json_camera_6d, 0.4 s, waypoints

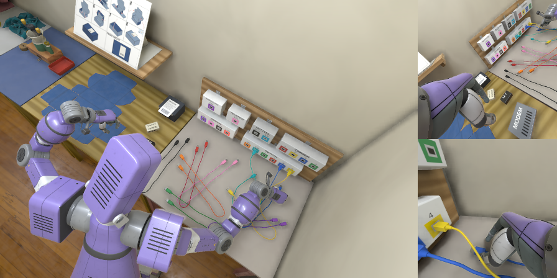R 382 279 1302, 28 -2 96, 80 55 -22, 16, tips 15 25 124, 15 69 126, 7 43 74, -10 40 66. L -449 -47 1124, -10 50 86, -77 51 -38, 15, tips 15 -25 124, 15 -68 125, 6 -43 75, -10 -40 67. Base. Camera 1251, 10 -50 -86
{"right": {"position": [0.382, 0.279, 1.302], "rotation": [0.527, -0.834, -0.166, 0.804, 0.552, -0.222], "gripper": 0.016, "thumb": [0.015, 0.025, 0.124], "index": [0.015, 0.069, 0.126], "middle": [0.007, 0.043, 0.074], "ring": [-0.010, 0.040, 0.066]}, "left": {"position": [-0.449, -0.047, 1.124], "rotation": [0.633, 0.697, -0.338, -0.768, 0.511, -0.385], "gripper": 0.015, "thumb": [0.015, -0.025, 0.124], "index": [0.015, -0.068, 0.125], "middle": [0.006, -0.043, 0.075], "ring": [-0.010, -0.040, 0.067]}, "base": [0.000, 0.000, 0.000]}

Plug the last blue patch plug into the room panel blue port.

{"right": {"position": [0.384, 0.279, 1.324], "rotation": [0.527, -0.833, -0.168, 0.803, 0.553, -0.223], "gripper": 0.016, "thumb": [0.015, 0.026, 0.124], "index": [0.014, 0.069, 0.125], "middle": [0.007, 0.043, 0.074], "ring": [-0.010, 0.040, 0.065]}, "left": {"position": [-0.449, -0.047, 1.124], "rotation": [0.633, 0.697, -0.338, -0.769, 0.512, -0.384], "gripper": 0.016, "thumb": [0.015, -0.025, 0.125], "index": [0.016, -0.068, 0.126], "middle": [0.006, -0.043, 0.074], "ring": [-0.010, -0.040, 0.067]}, "base": [0.000, 0.000, 0.000]}
